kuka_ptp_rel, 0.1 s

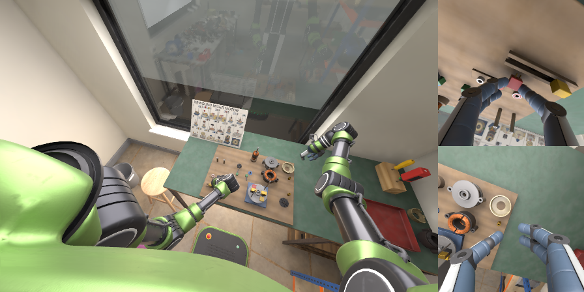R joints 17 47 43 31 -114 54, 668 -349 212, 1 -2 -100, 43 -90 2, 25, tips 0 -21 146, 12 20 147, -12 20 147. L joints -32 -6 89 -36 -98 -30, 441 111 44, 42 1 -91, -32 94 -14, 20, tips 0 20 149, 12 -12 148, -12 -22 147. Torso joints 816. Base. Camera 103 20 961, 54 17 -82, 29 -96 0

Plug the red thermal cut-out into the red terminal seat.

R: PTP_REL {A1 0.00, A2 -0.03, A3 0.07, A4 0.01, A5 -0.03, A6 0.02}
R: GRIP(25.0)
L: PTP_REL {A1 -0.22, A2 0.09, A3 -0.24, A4 0.03, A5 -0.34, A6 0.26}
L: GRIP(5.3)
